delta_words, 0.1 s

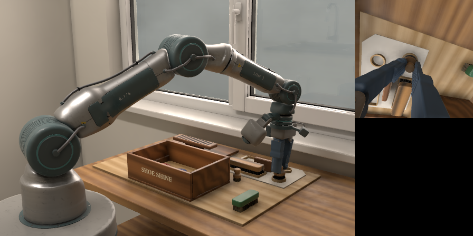R 305 524 1321, -7 100 -6, -68 -9 -72, 18. Base. Camera 578, -1 26 97, 100 2 0

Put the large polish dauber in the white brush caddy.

R down 7 close 18 B500500500
